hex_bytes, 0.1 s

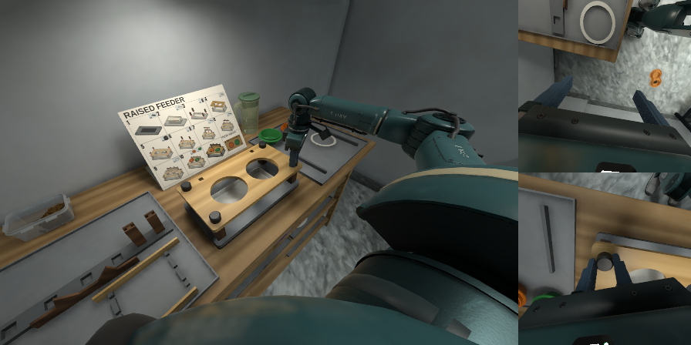R 121 412 520, 1 100 0, -39 0 -92, 29. L -462 256 -137, -1 100 1, 69 1 -72, 110. Base. Head -34 42. Camera 535, 0 67 74, 100 0 0

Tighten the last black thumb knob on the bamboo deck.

8018008007FB7F47FAA54800800800800800800000800800800800800
